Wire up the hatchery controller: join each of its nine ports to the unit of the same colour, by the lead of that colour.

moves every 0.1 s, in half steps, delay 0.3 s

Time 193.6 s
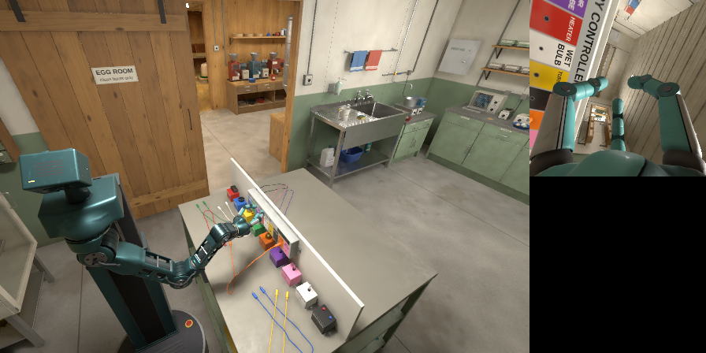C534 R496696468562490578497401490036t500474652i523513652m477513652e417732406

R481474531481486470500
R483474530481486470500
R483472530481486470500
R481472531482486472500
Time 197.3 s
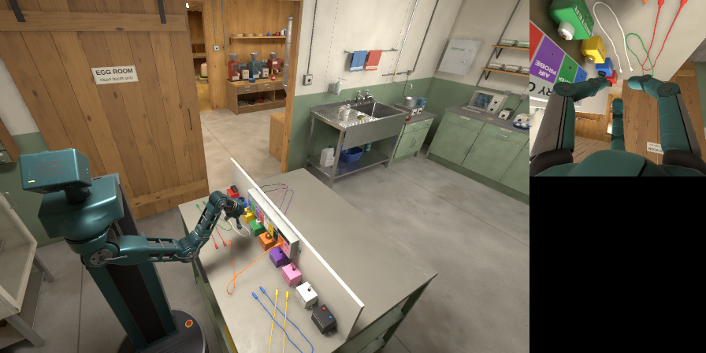C534 R466718486490581558402482508036t500474652i523513652m477513652e419719428

R483546496468482488500
R481546497469480490500
R480548499469480490500
R481548497468482488500
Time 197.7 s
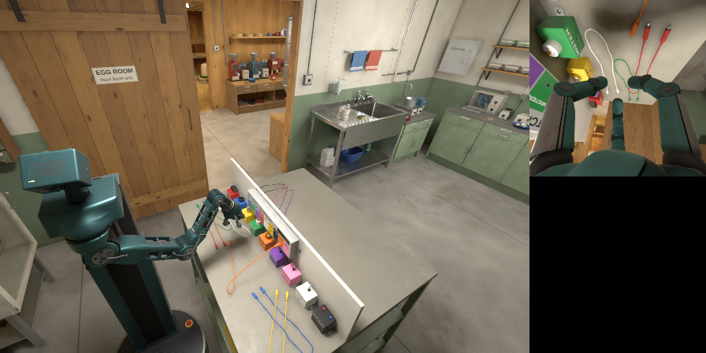C534 R462729484491593536400492498036t500474652i523513652m477513652e414720432

R481546497471484488500
R484540497474484491500
R488532498478488492500
R493518499488494495500
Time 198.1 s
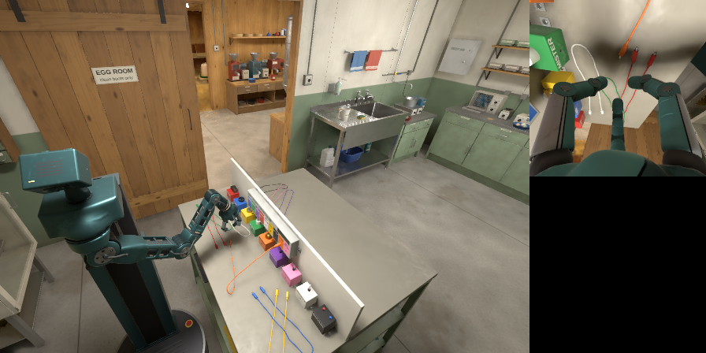C534 R459739483496599513401498485036t500474652i523513652m477513652e408723435

hold
hold
hold
R500500500500500500500
